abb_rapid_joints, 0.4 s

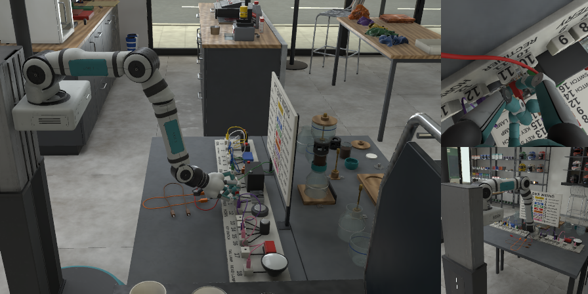R joints 14 77 90 -35 -46 10, 734 -65 51, 81 22 -54, 52 13 84, 38, tips 0 28 99, 12 1 141, 16 21 108, -16 21 108, -12 2 141. Torso joints 861. Base. Camera 561 -1636 1022, 6 90 -44, 100 -6 2
MoveAbsJ [14.4,76.7,90.0,-35.2,-46.4,9.6], vmax, fine, tool0;
g_MoveTo 38.5;
Set_thumb [0.0,28.4,99.5];
Set_index [11.5,1.2,141.2];
Set_middle [15.6,21.4,108.3];
Set_ring [-16.2,21.4,108.3];
Set_little [-12.1,1.6,141.4];
Set_torso [861.1];
Set_base [0.0,0.0,0.0];

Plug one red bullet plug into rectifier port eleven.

MoveAbsJ [13.0,76.1,91.5,-29.0,-46.5,7.6], vmax, fine, tool0;
g_MoveTo 38.4;
Set_thumb [0.0,28.3,99.5];
Set_index [0.4,-1.9,135.7];
Set_middle [15.7,21.7,108.7];
Set_ring [-16.3,21.9,108.9];
Set_little [-0.4,-1.9,135.6];
